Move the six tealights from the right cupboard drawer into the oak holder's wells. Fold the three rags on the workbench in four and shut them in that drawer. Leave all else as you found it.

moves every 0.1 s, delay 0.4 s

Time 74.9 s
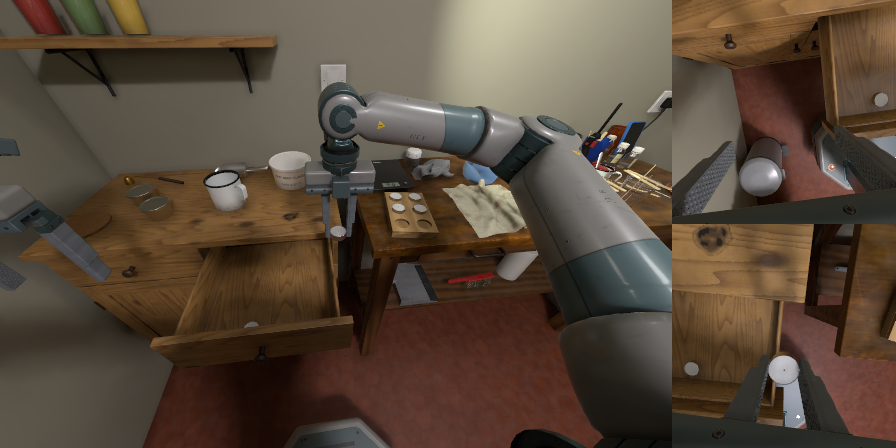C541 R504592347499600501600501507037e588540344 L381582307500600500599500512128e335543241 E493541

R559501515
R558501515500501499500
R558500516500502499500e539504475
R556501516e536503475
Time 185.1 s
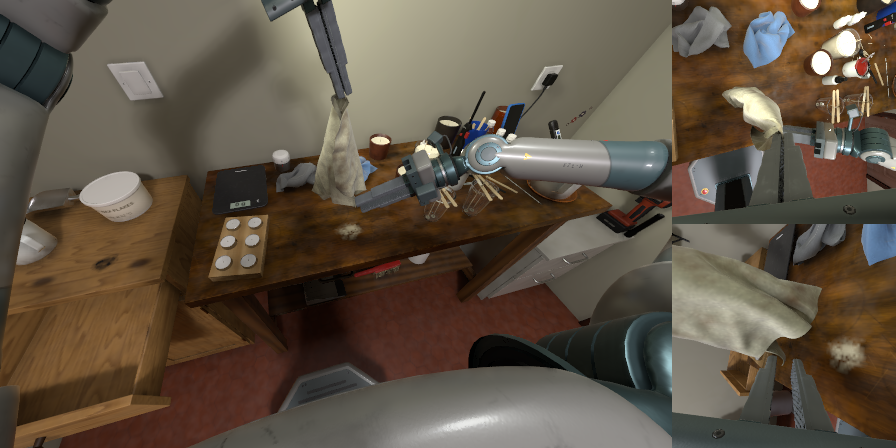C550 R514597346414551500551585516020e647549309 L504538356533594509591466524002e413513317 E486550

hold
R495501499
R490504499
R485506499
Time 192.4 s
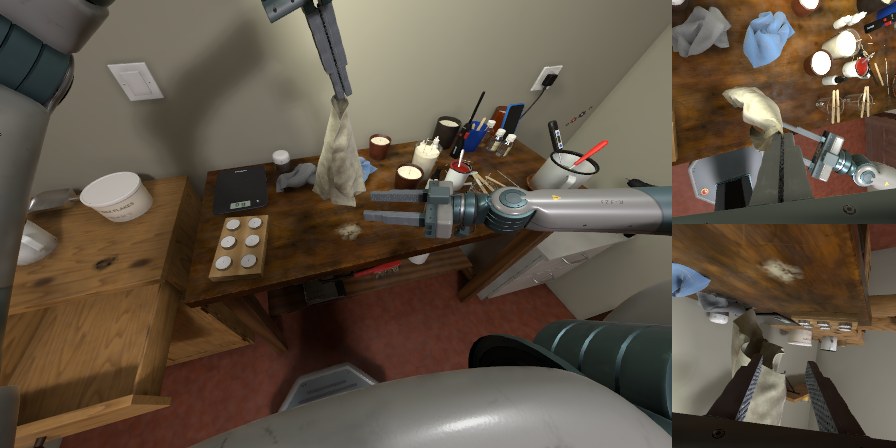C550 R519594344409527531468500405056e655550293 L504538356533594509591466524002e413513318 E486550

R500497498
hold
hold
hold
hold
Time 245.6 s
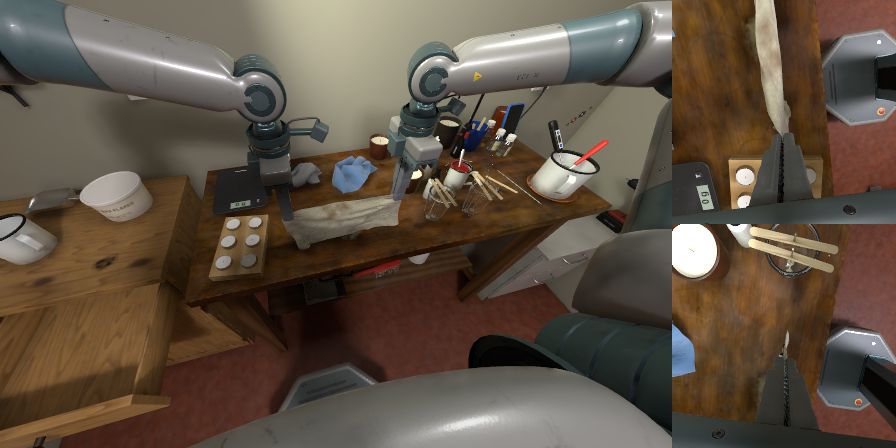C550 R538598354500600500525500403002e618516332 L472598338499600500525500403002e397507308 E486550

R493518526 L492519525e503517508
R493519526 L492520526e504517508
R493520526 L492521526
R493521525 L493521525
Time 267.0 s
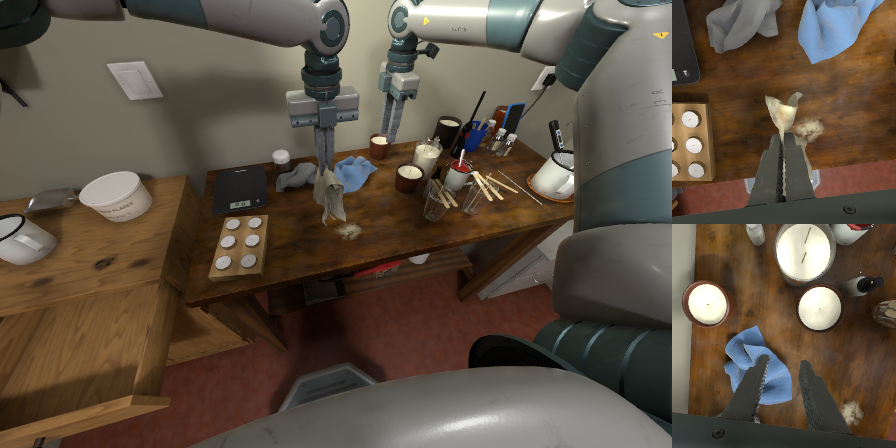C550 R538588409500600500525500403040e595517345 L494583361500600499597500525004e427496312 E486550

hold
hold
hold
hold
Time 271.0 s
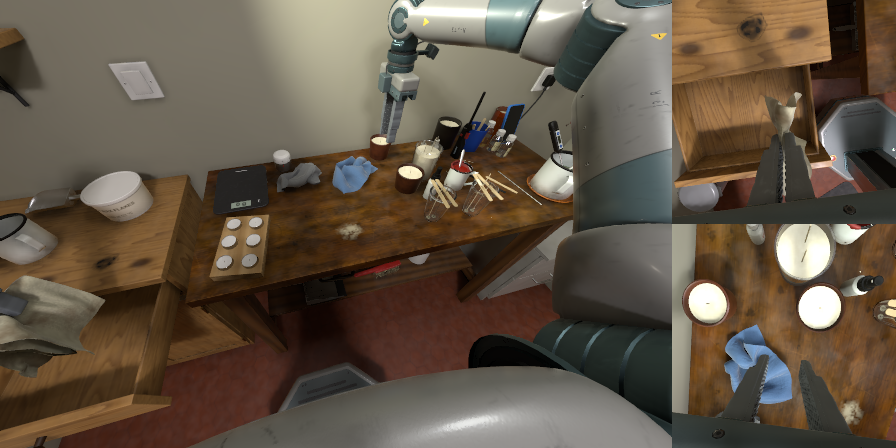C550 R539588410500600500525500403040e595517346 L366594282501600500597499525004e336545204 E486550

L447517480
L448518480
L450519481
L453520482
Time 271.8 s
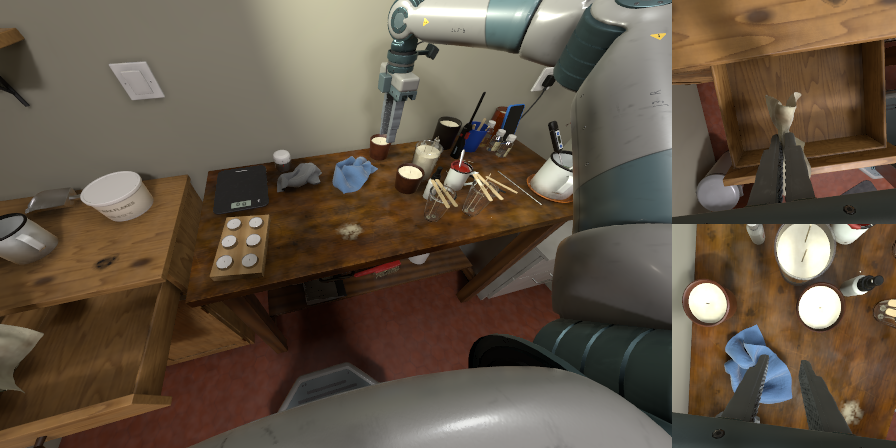C550 R539588410500600500525500403040e595518346 L330608268501600500597499525004e341562186 E486550

L485534495e501505499
L487533495
L491523496
hold
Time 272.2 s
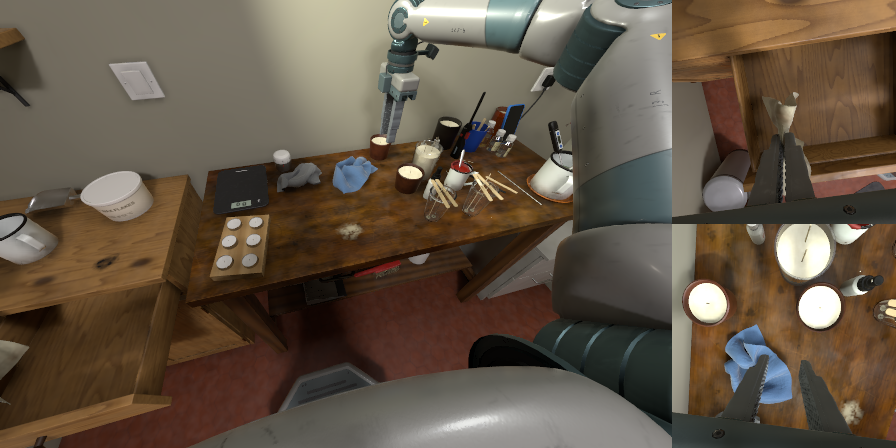C550 R539588410500600500525500403040e595518346 L319617264501600500597499525004e342563183 E486550

L500502499
hold
hold
hold
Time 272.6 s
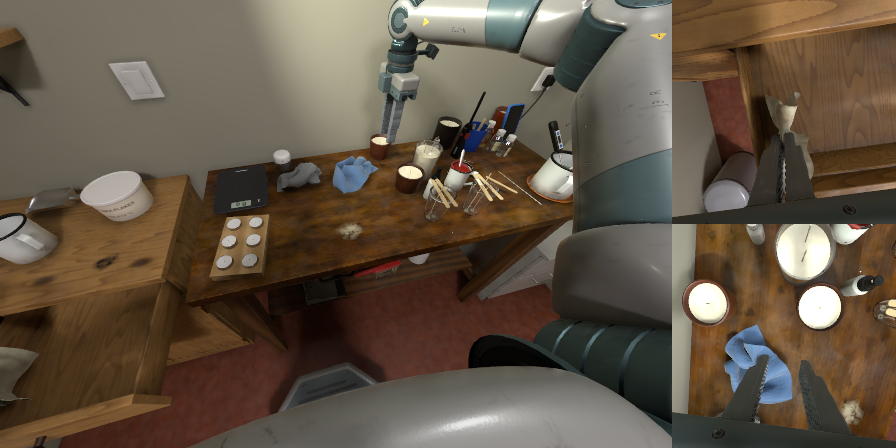C550 R539588410500600500525500403040e596518346 L314628262500600499597500525004e343565182 E486550

hold
hold
L502498500
L503498500
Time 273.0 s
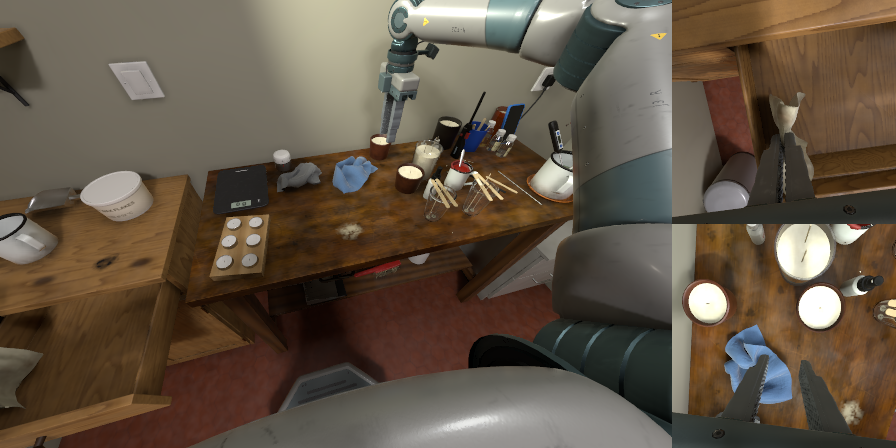C550 R539588410500600500525500403040e595517346 L314629262500600500597500525004e343565182 E486550

hold
hold
hold
hold
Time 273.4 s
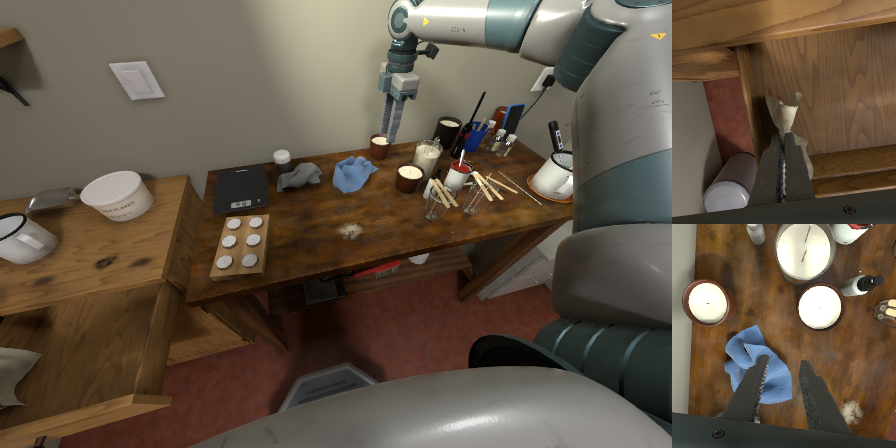C550 R539588410500600500525500403040e595517346 L314629262500600500597500525004e343565182 E486550

hold
hold
hold
hold
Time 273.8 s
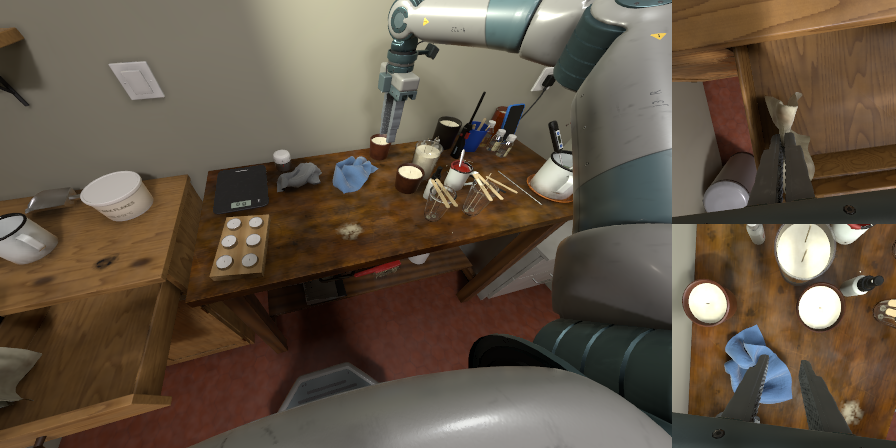C550 R539588410500600500525500403040e595517346 L314629263500600500597500525004e343565182 E486550

hold
hold
hold
hold
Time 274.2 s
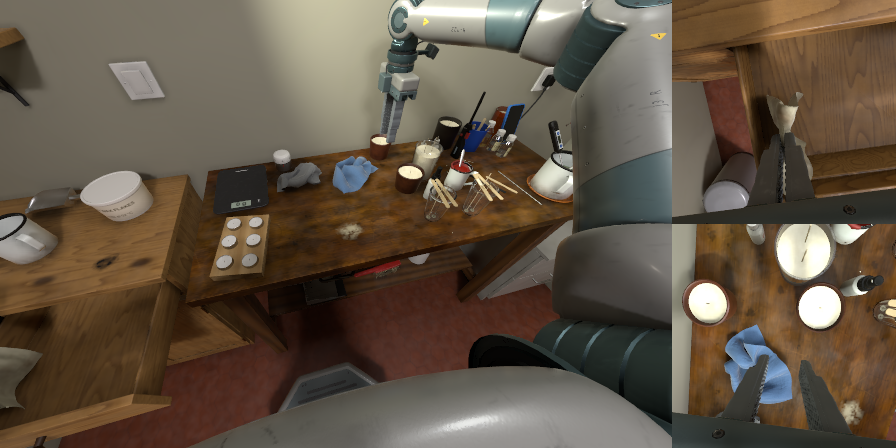C550 R539588410500600500525500403040e595517346 L314629263500600500597500525004e343565182 E486550

hold
hold
hold
hold
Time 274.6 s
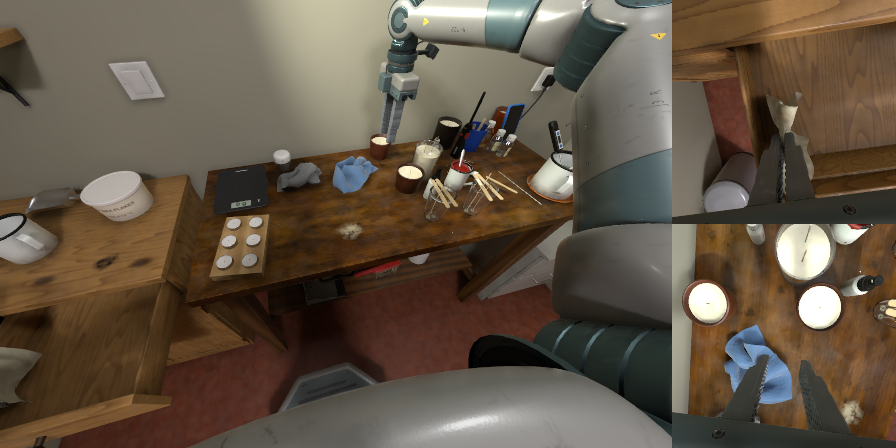C550 R539588410500600500525500403040e595517346 L314629263500600500597500525004e343565182 E486550

hold
L502505501500500502500
L502512503499500505500
L504517503498500506500e497489504
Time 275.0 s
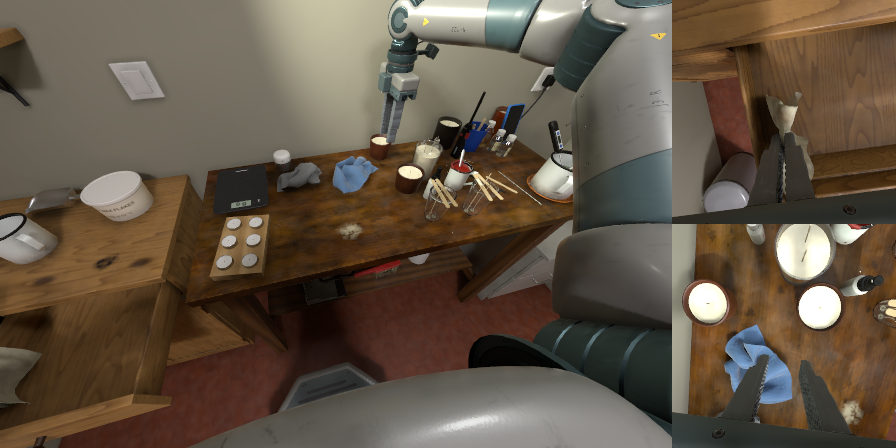C550 R539588410500600500525500403040e595517346 L314629263500600500597500525004e343565182 E486550

L506519504498500507500
L510519504498500509500
L514519505498500512500e496488507
L518518504497500513500e495487510
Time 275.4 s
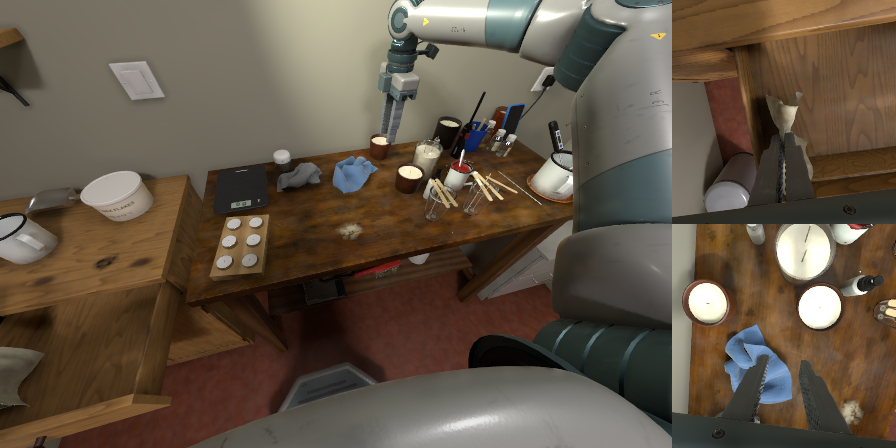C550 R539588410500600500525500403040e595517346 L314631263498600499597502525004e343564182 E486550

L520518504497500514500e493485515
L521517505497500512500e492485520
L521517504498500511500e492487523
L521516505498500510500
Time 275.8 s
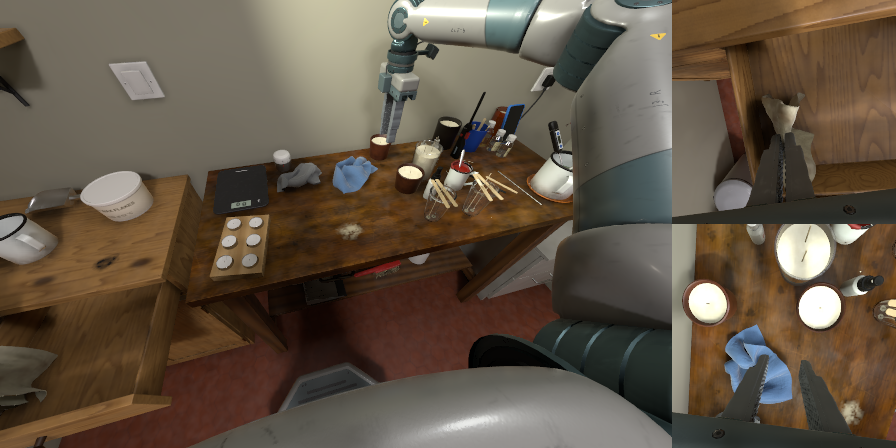C550 R539588410500600500525500403040e595518346 L317638265488599497596513525004e342561184 E486550

L521517504498500510500
L521516505498500510500
L521516505497500510500
L522516505497500509500
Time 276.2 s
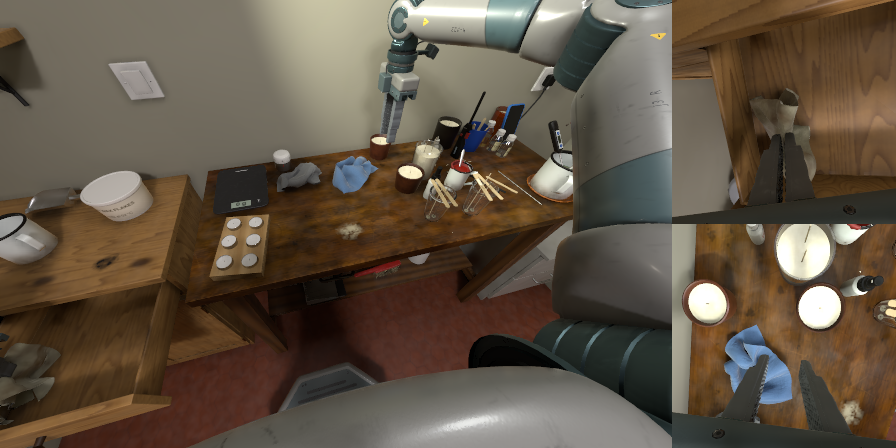C550 R539588410500600500525500403040e595517346 L323644266473596493593528524004e339556189 E486550

L521516504497501509500e494502541
Re497503502 L521515504498501509500e495507541
L520515504498500509500e497510542
L520514504499500507500
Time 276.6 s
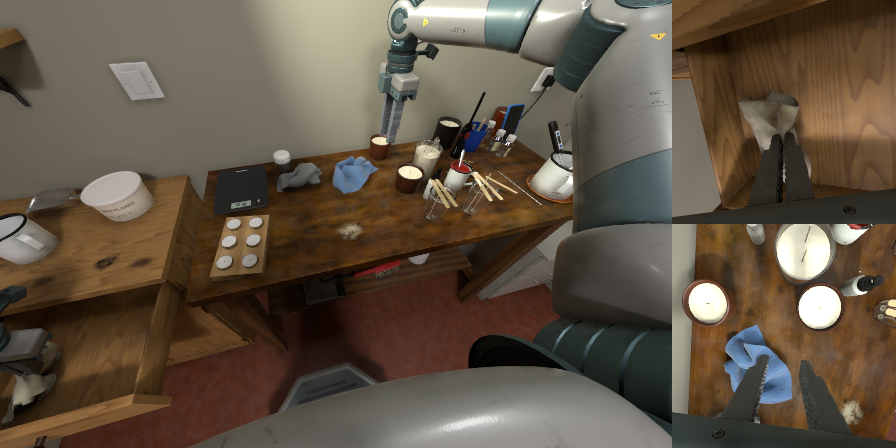C550 R539588410500600500525500403040e595518346 L330650268462592490589540523004e337554199 E486550

L520514504
L519512504
L518510503
L512507502
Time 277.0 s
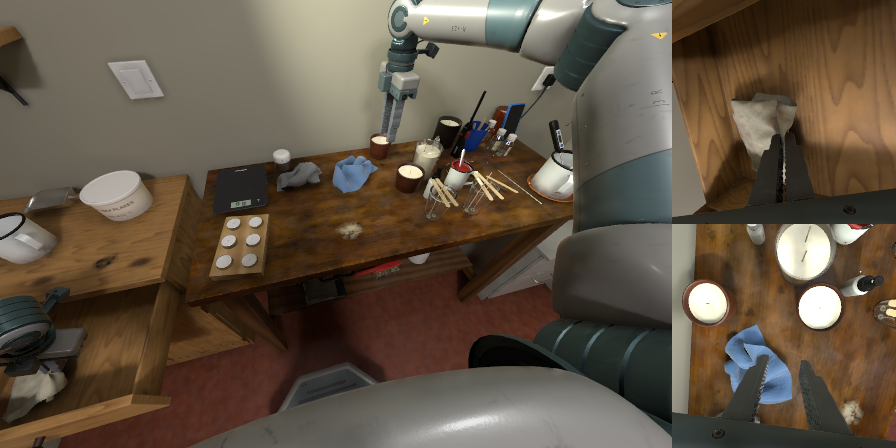C550 R539588410500600500525500403040e595517346 L336655269452587488584550521004e335555212 E486550

L507503501
hold
L501499500
hold
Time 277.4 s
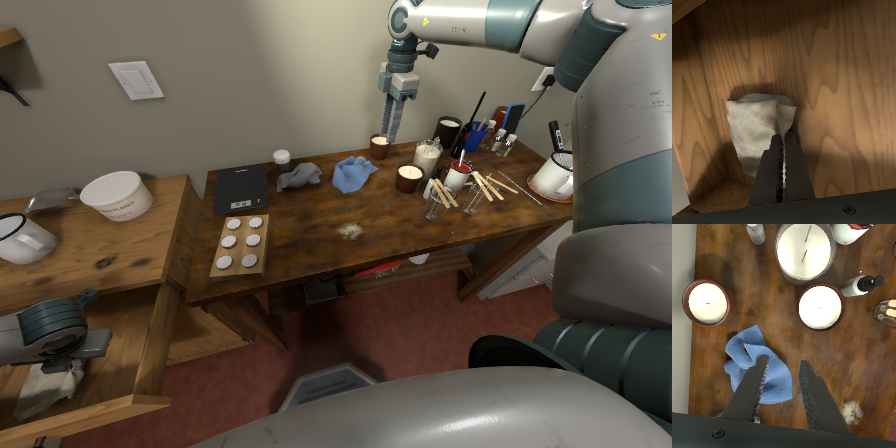C550 R539588410500600500525500403040e595518346 L343660271449585487582553521004e335558222 E486550

hold
hold
L501499499500500500518
hold
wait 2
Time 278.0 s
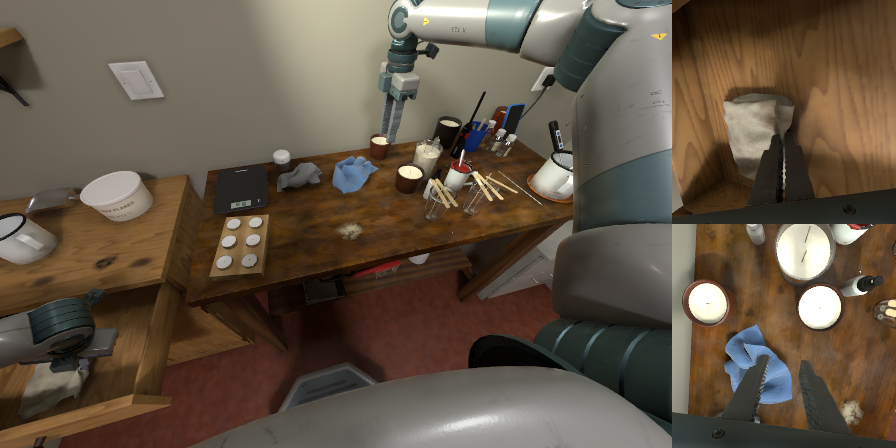C550 R539588410500600500525500403040e595518346 L344661271449585487582553521004e335558223 E486550

L502498500
L507497501
L513495503
L518495504
L520494504
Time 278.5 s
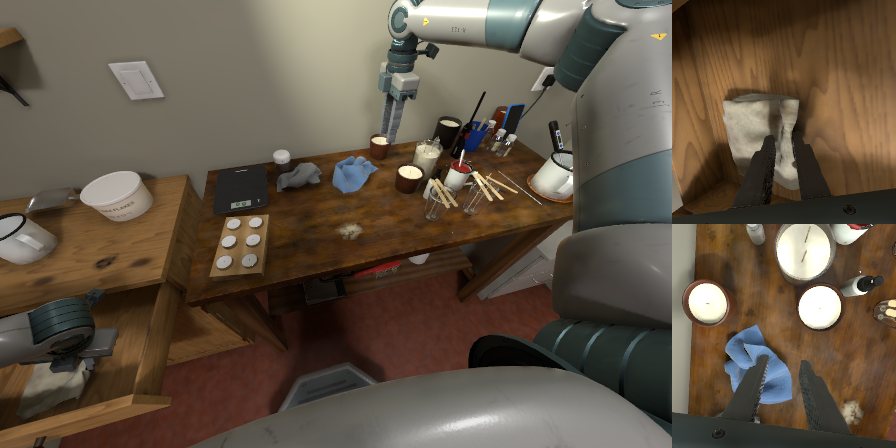C550 R539588410500600500525500403040e595518346 L344661271449585487582553521022e335558223 E486550

L519491504
L516486503500500499500
L511476502501500496500
L506467501502500492500
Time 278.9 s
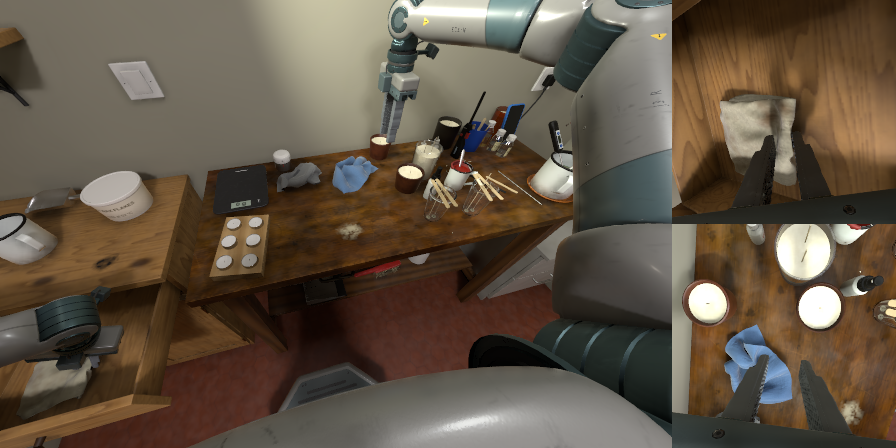C550 R539588410500600500525500403040e595518346 L348660273449585487582553521022e335559226 E486550

L501457499503500489500
L496452498503500487500
L491449496504500485500
L487448496504500483500
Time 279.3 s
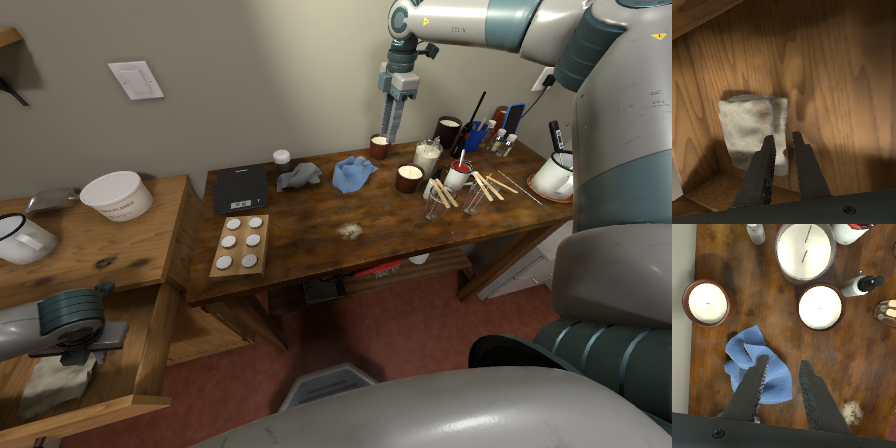C550 R539588410500600500525500403040e595518345 L353655274451586488584551521022e335558228 E486550

L483447495505499481500
L482450495505500481500
L487464496504500486500
L493481497
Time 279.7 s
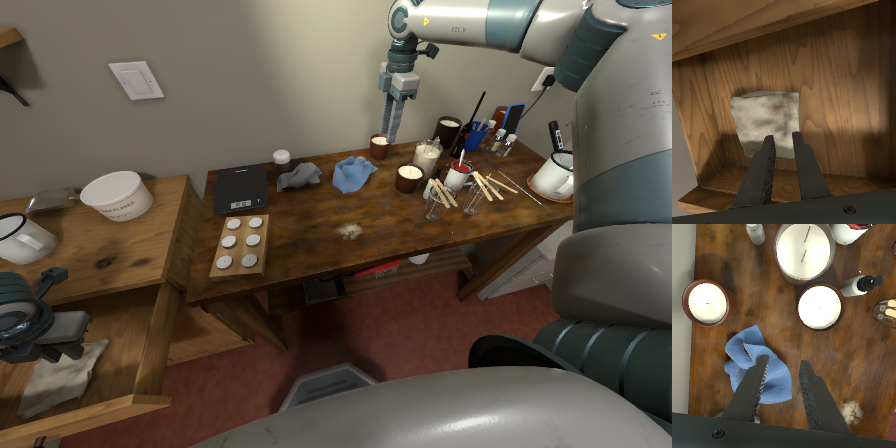C550 R539588410500600500525500403040e595518346 L351639273465593491590536523022e335553211 E486550

hold
hold
hold
hold
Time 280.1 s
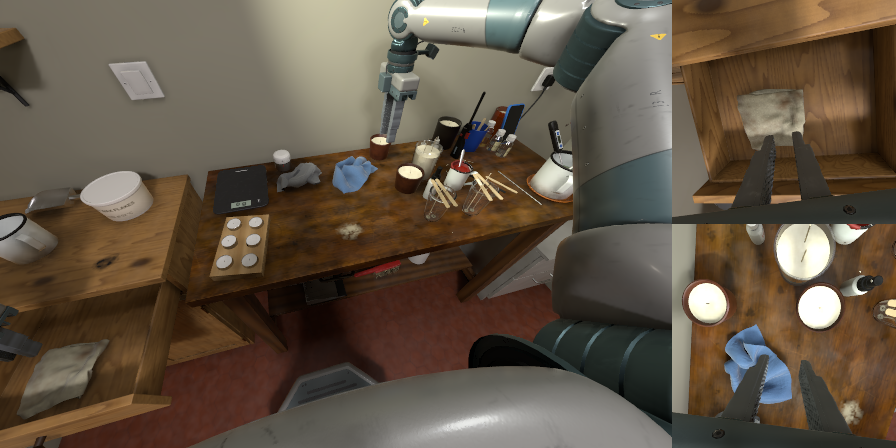C550 R539588410500600500525500403040e595518346 L346625272485599496596516524022e338552192 E486550

hold
hold
hold
hold
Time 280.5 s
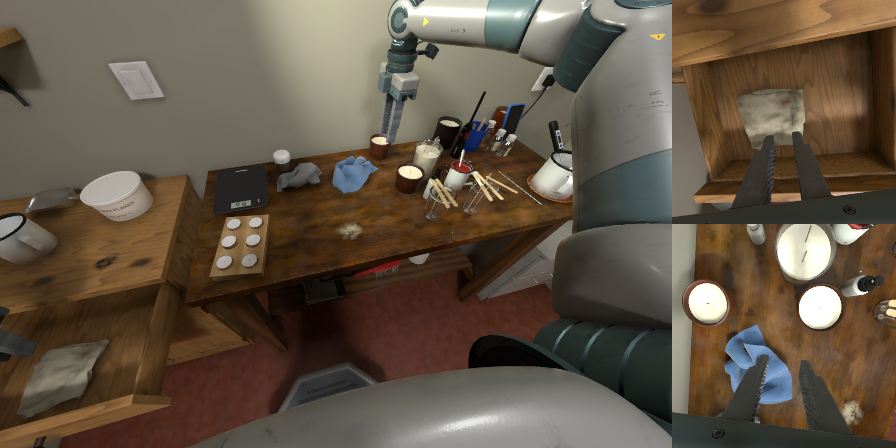C550 R539588410500600500525500403040e595518346 L346624272485599496596515524022e338552191 E486550

L512484506500503497504
L522469513501507495508
L531456518501510493500
L534453520501511492504
L536455521501511491500
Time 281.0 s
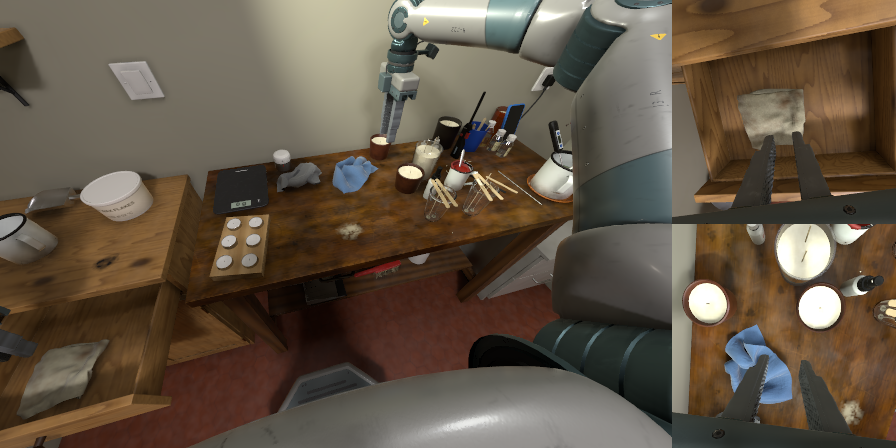C550 R539588410500600500525500403040e595518346 L346624272485599496596515524023e338552191 E486550

L537459522501511492500
L541469525501512494500
L545478529500512497500e495482548
L550488533500512498500e496479557
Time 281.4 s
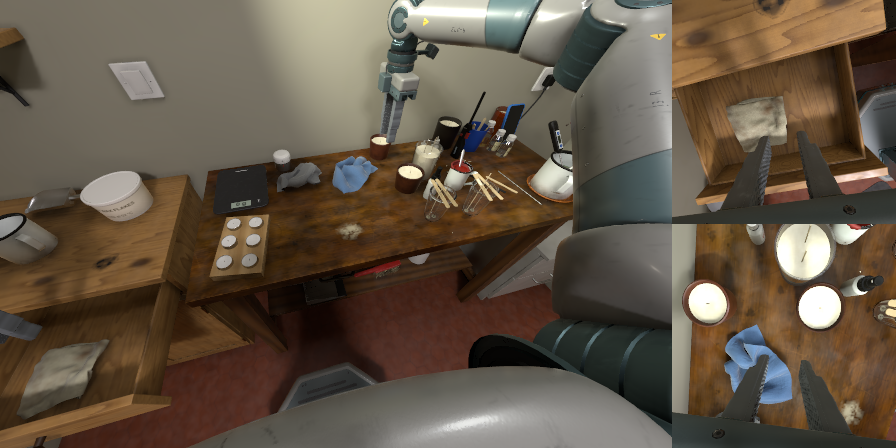C550 R539588410500600500525500403040e595518346 L355610278493600499599507514034e337551196 E486550

L552492535500512499500e499476562
L553495535500513500500
L553496535500513500500
L553496535500513500500
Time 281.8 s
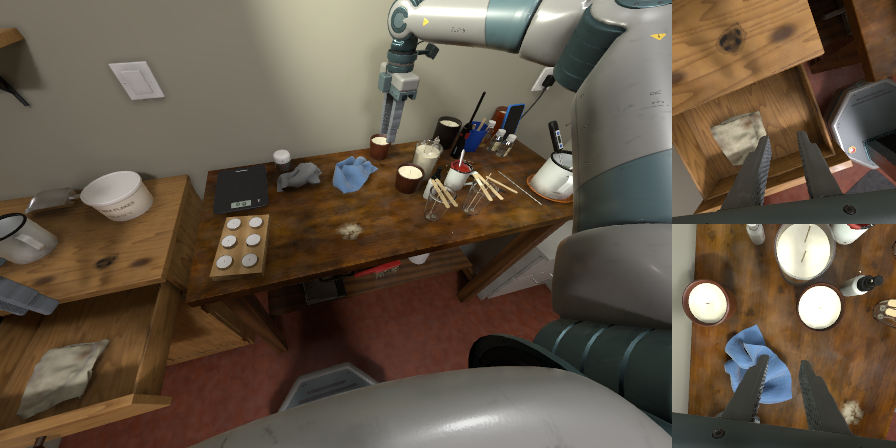C550 R539588410500600500525500403040e595518346 L369601287499600500600501500034e335547208 E486550

L553497536500513499500
L553497536501513499500
L553497536501513499500e522485567
L553496535501512499500e525484564
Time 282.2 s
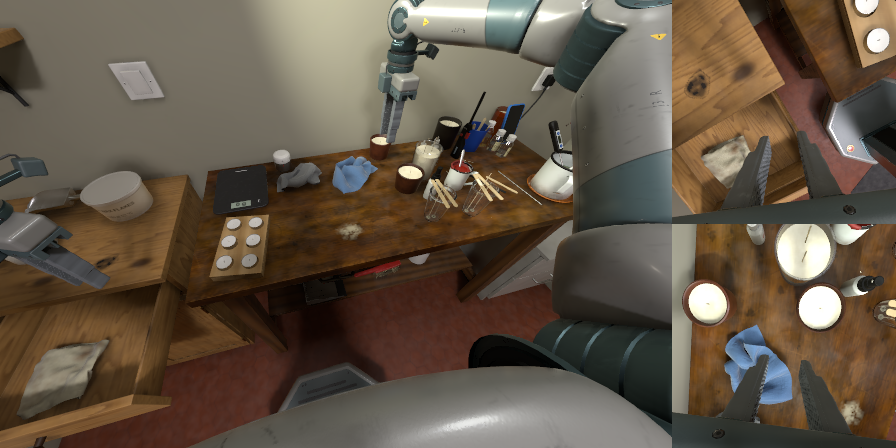C550 R539588410500600500525500403040e595518346 L386599299499600499599501485034e335539229 E486550

L553496535500512499500
L553496535500512500500
L553496536500513500500
L553497536501513500500
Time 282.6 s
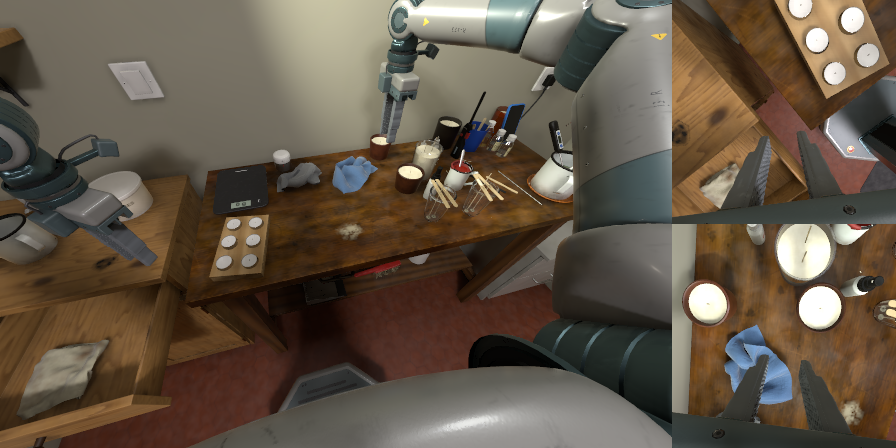C550 R539588410500600500525500403040e595518345 L404598312499600500596501470034e340534252 E486550

R501500500500500500497 L552497535501513499500
R500505505500502500500 L552496535501513499500e542494551
R500510512500505500500 L552496535501513499500e545495549
R500514517500507500500 L552497536501513500500e547496547
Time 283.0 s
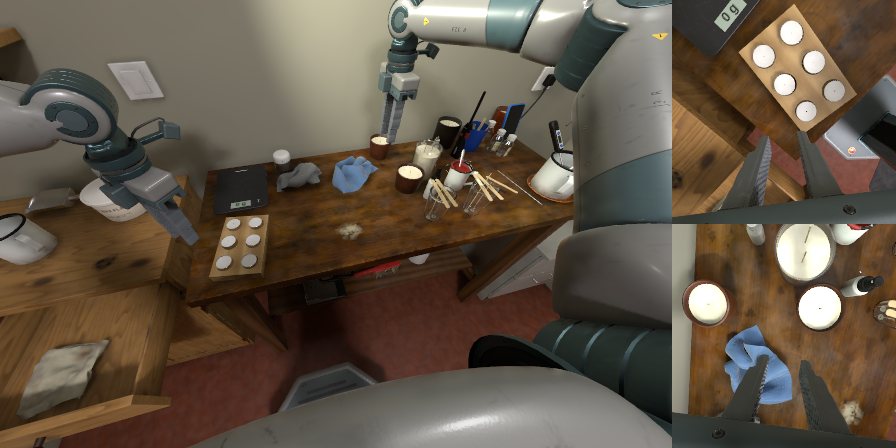C550 R539588410500600500525500403040e595517345 L421597324499600499590500457034e351529274 E486550

R500516519500507500494 L552500537501513500500e549500545
R499516519501507500500 L550503538501513500500e550502542
R499516519501507500500 L549506540501513499500
R499515519501507500500 L548509541501513499500
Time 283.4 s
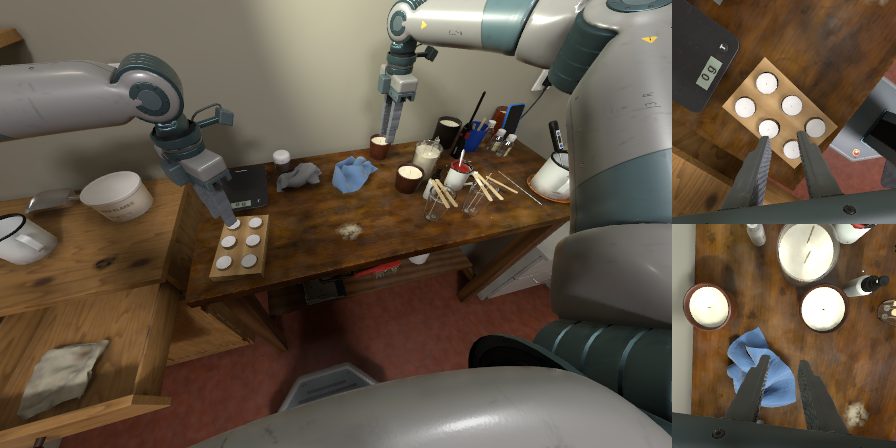C550 R539590411500600500523500403037e594518346 L437596335499600499584500445034e364527291 E486550

R500515519500507500494 L547511542501513499500
R499515519501506499500 L547512543501514500500
R499515517501506499500 L547512543501514500500
R499510512 L547512543501514500500e560513527
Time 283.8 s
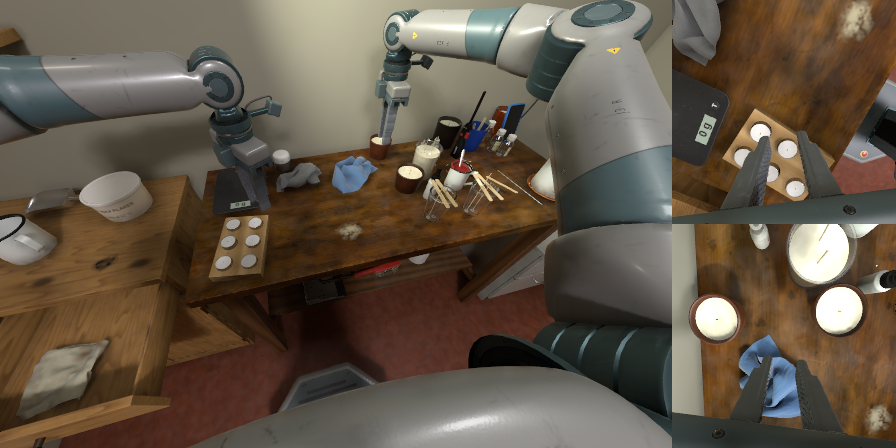C550 R538596419500600500514500401031e589522349 L456598350499600499573500432034e381527306 E486550

R499505505500503500500 L547512543501513500500e561514523
L546512543501513499500e564515521
L546513543501513499500e566517517
L545513542501514499500
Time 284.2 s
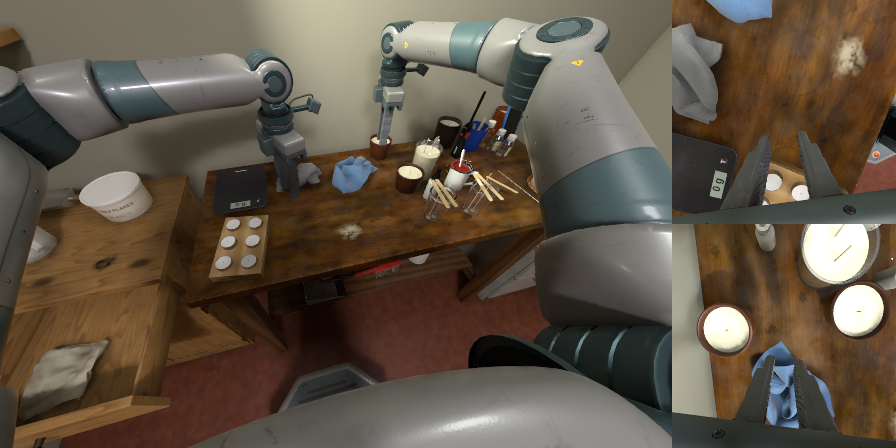C550 R538602425500600500507500400025e583527351 L472602364499600499561500421034e399531317 E486550

L543515541502513500500
L540518536502509500500
L536522532
L531524527
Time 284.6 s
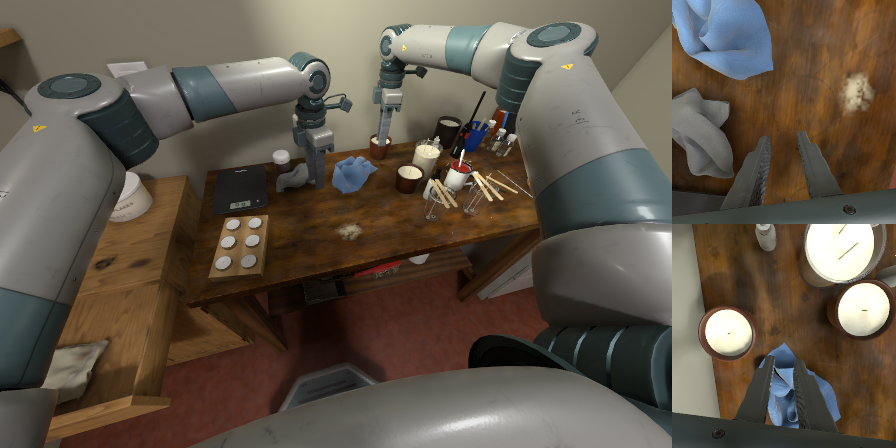C550 R538603427500600500505500400025e581528352 L488606379500600498548499412034e420536324 E486550

R499498498 L527525524
L518519516
L509510508
L501503502
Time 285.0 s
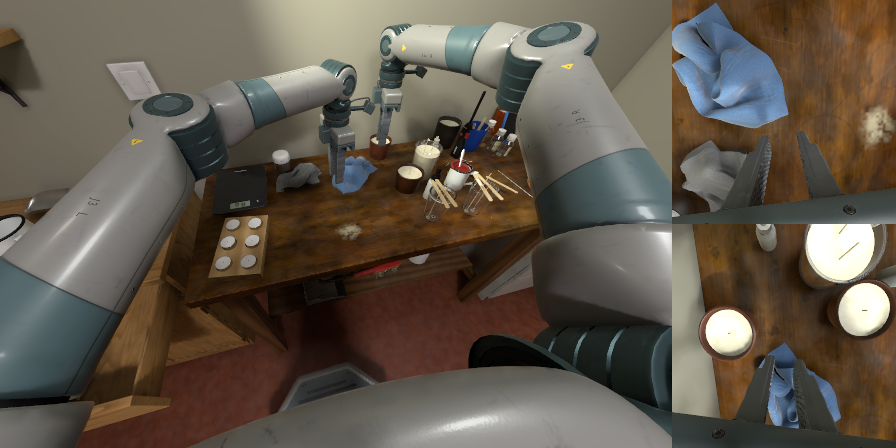C550 R538603426500600500505500400025e580528352 L502613392500600499539499408034e444542327 E486550

hold
hold
hold
hold
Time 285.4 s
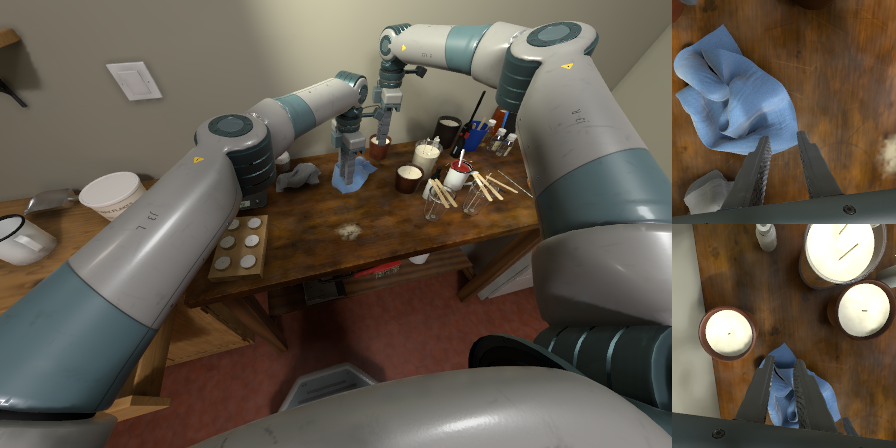C550 R538603426500600500505500400025e580528352 L508619397500600499539499408034e462549325 E486550

hold
R500498498 L498498496
R500498498 L497498496
L497498496
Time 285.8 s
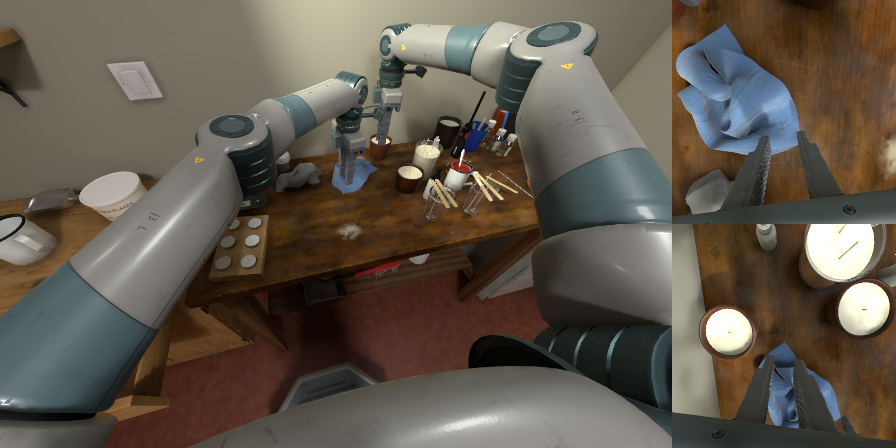C550 R538603427500600500505500400025e580528352 L508619398500600500539500408034e463549325 E486550

hold
R500499498
hold
hold
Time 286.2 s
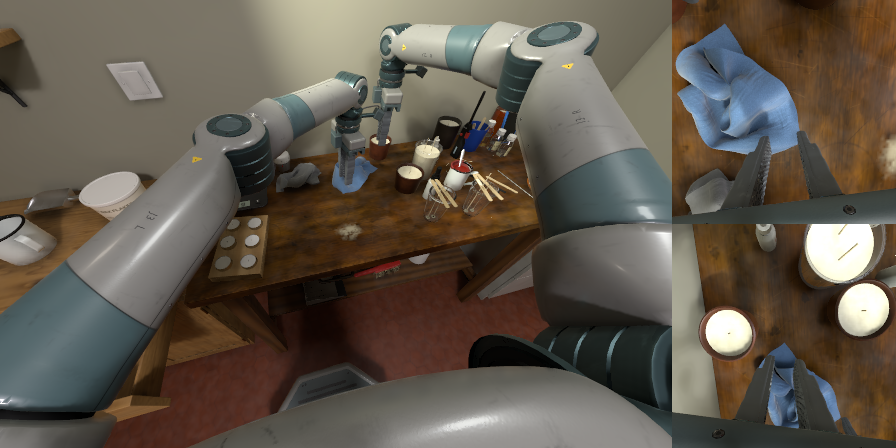C550 R538603426500600500505500400025e580528352 L508619398500600500539500408034e462549325 E486550

L498508497
L498517497
L498523497
L499523497
L499520497
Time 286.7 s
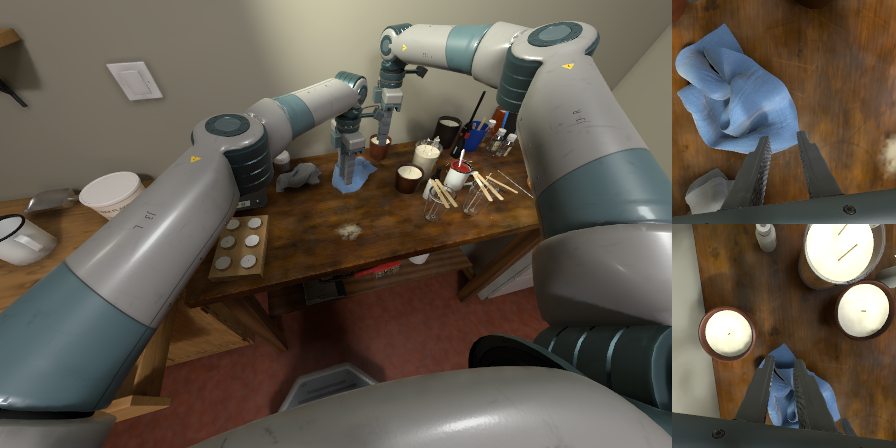C550 R538603426500600500505500400025e581528352 L508619397500600500539500408034e461548325 E486550

L499516497
L499510497
hold
L499503497500500500493
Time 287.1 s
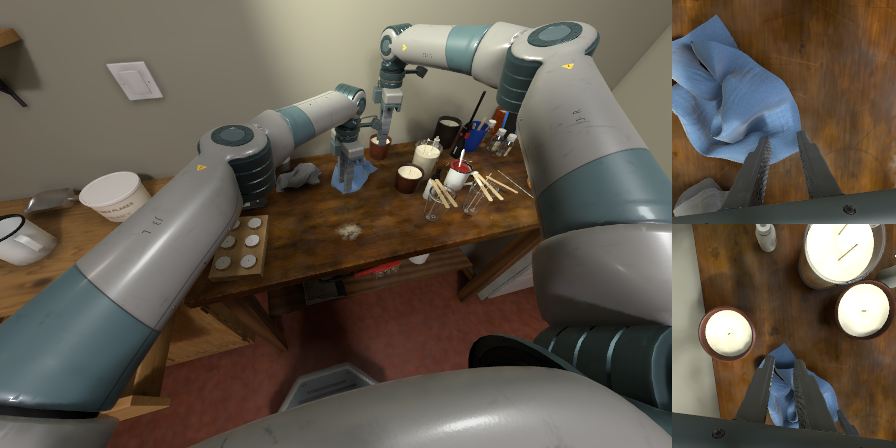C550 R538603426500600500505500400025e581528352 L508627397500600500539500408034e462553325 E486550

hold
hold
hold
L498502498501500500496
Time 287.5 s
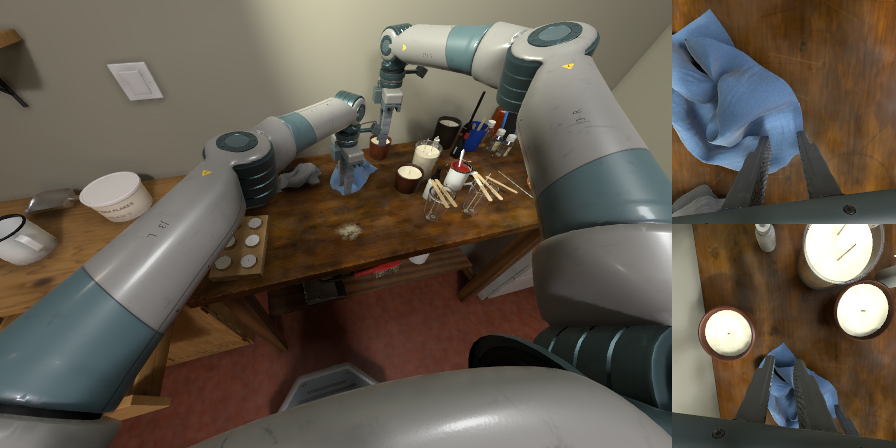C550 R538603427500600500505500400025e581528352 L508630398500600500539500408034e462555325 E486550

hold
L498502499501500500494
hold
L498501498500500500495
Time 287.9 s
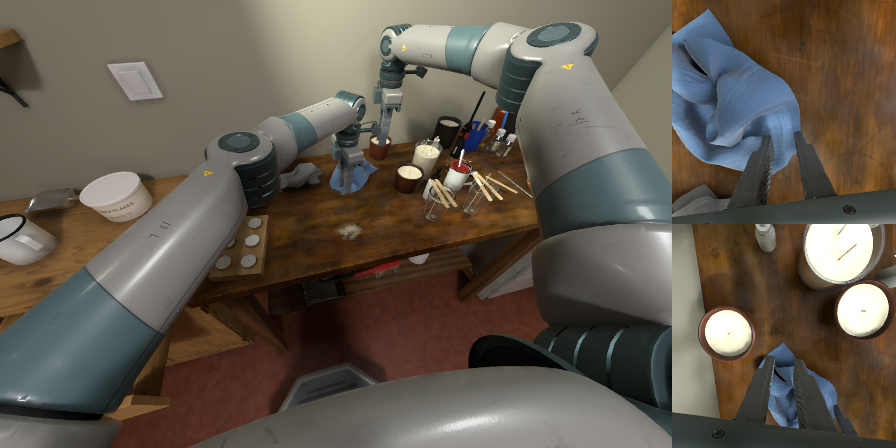C550 R538603427500600500505500400025e580528353 L508630397500600499539500408023e463555325 E486550

hold
hold
hold
L498501498501500500493
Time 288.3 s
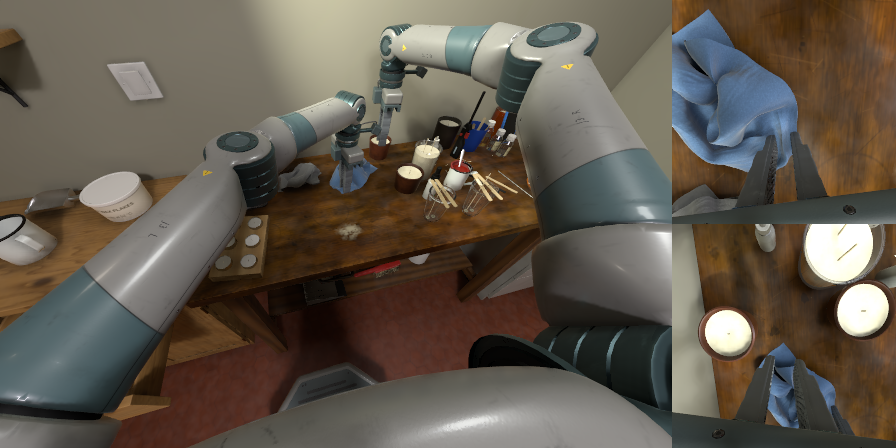C550 R538603427500600500505500400025e580528353 L508630398499600500539500408013e463555325 E486550

L498501498501500500493
hold
hold
hold
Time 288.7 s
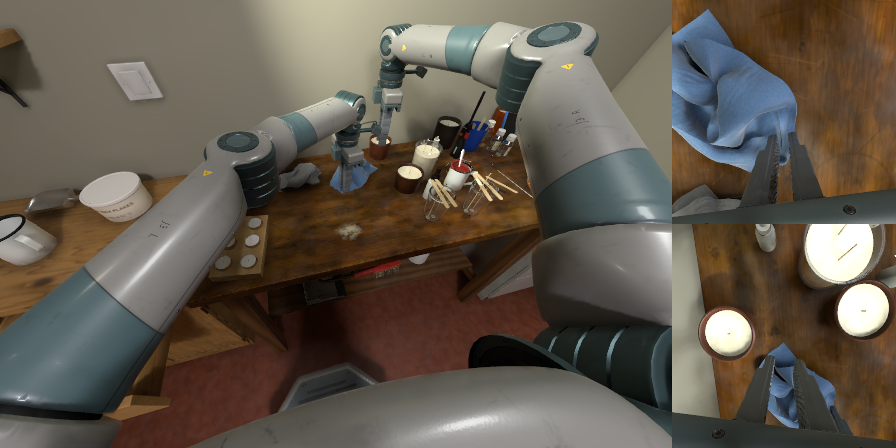C550 R538603427500600500505500400025e580528352 L508629397499600500539500408004e463555325 E486550

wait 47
L497496494
L494490490e484490504
L491487485500500500495
L489486482
L488489479
